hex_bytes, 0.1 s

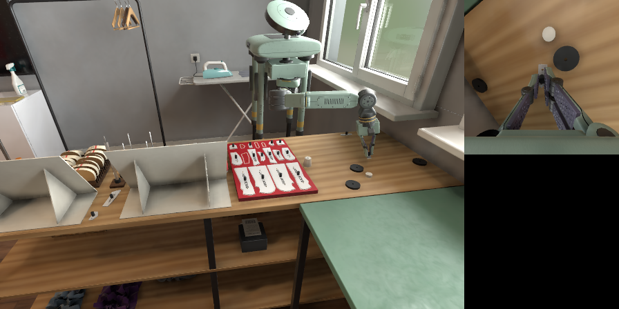R 598 583 1028, 22 97 -8, -95 23 23, 9. Base. Camera 666, -2 49 87, 100 4 0

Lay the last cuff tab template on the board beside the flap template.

7B29277BF7DD8007D4FFA800800800
